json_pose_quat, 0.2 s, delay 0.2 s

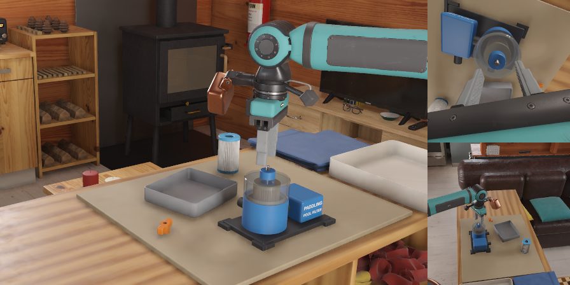R 611 93 178, 0 0 -100, -22 98 0, 52. Camera 60 1127 584, 52 -79 -31, -83 -56 4
{"arm": {"position": [0.611, 0.093, 0.178], "rotation": [0.001, -0.111, 0.994, 0.001], "gripper": 0.052}}

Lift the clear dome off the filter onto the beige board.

{"arm": {"position": [0.608, 0.089, 0.177], "rotation": [0.000, -0.112, 0.994, -0.001]}}
